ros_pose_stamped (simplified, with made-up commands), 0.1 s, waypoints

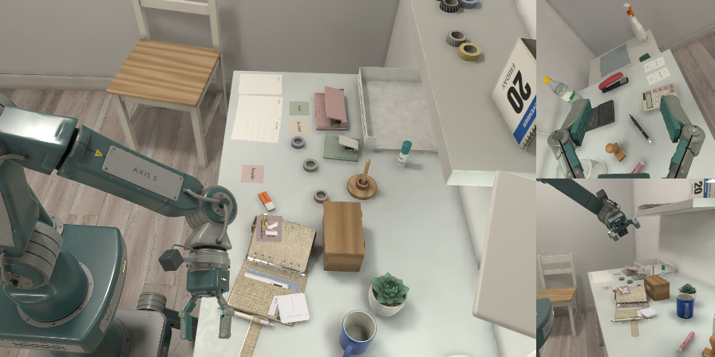R 418 -181 389, 7 -96 -28, -90 6 -43, 58. Base. Camera 532 -438 1108, -4 62 -78, 100 7 0
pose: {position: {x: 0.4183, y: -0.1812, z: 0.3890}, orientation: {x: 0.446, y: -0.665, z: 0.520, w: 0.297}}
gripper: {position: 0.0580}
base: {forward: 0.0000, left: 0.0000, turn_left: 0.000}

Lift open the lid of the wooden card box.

pose: {position: {x: 0.4393, y: -0.1232, z: 0.3541}, orientation: {x: 0.496, y: -0.685, z: 0.485, w: 0.225}}
gripper: {position: 0.0378}
base: {forward: 0.0000, left: 0.0009, turn_left: 0.000}
